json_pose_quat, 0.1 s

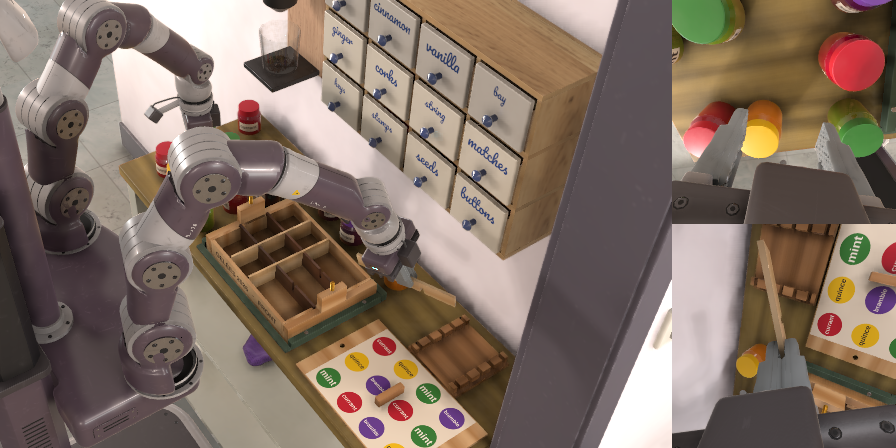R 467 -309 200, 40 -6 -92, -86 -38 -35, 4. L 388 260 109, 0 0 -100, -35 -94 -1, 65. Base. Camera -298 -1073 1357, 45 56 -70, 81 -59 4
{"right": {"position": [0.467, -0.309, 0.200], "rotation": [0.089, -0.808, 0.552, -0.185], "gripper": 0.004}, "left": {"position": [0.388, 0.260, 0.109], "rotation": [0.003, -0.984, 0.176, -0.001], "gripper": 0.065}, "base": [0.000, 0.000, 0.000]}

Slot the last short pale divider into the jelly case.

{"right": {"position": [0.459, -0.279, 0.200], "rotation": [0.082, -0.854, 0.487, -0.164], "gripper": 0.000}, "left": {"position": [0.387, 0.260, 0.109]}}
